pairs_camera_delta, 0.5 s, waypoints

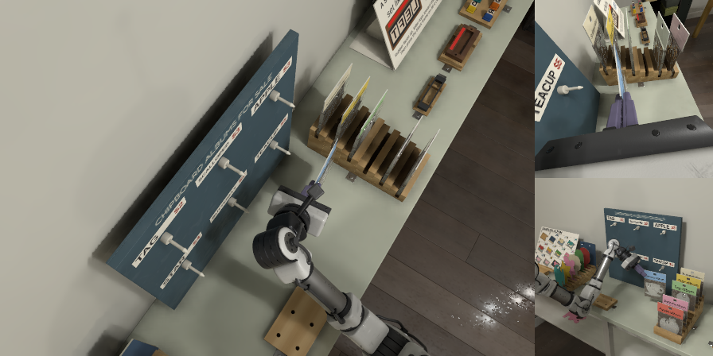R 98 21 1041, 38 -45 81, 89 42 -18, 1. Base. Camera 1162, 0 -37 -93

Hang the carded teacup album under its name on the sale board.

position x=-61 y=-12 z=+22 rotation rx=+0.0 ry=-1.2 rz=-3.1 grip=-1 | base forward=+0 left=+0 turn_left=+0.0
